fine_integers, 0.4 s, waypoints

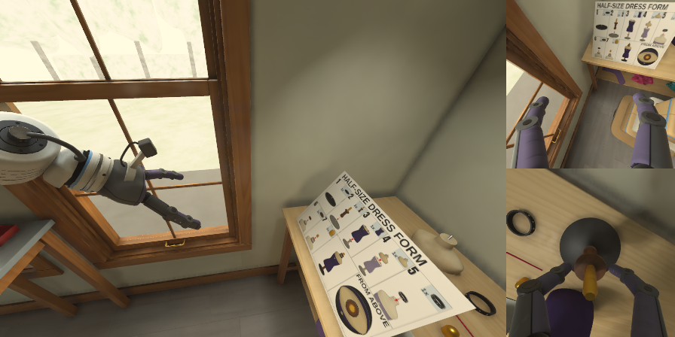R 113 -736 111, -1 0 -100, -85 -53 0, 57, tips 0 -37 146, 0 36 147. L 374 148 377, 40 -55 -73, -87 -49 -11, 126, tips 0 75 146, 0 -74 147. Base. Camera 106 -2 644, 81 0 -58, 0 -100 0
11294,-73611,11055,27481,-15187,-76,5690,0,-3723,14590,0,3627,14653,37411,14803,37682,22922,-14115,9829,12610,0,7457,14601,0,-7409,14653,0,0,0

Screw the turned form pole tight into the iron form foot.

11288,-73597,11020,28216,-13871,21,5778,0,-3791,14590,0,3705,14659,37432,14793,37678,22923,-14082,9786,12610,0,7458,14600,0,-7410,14652,39,-13,5
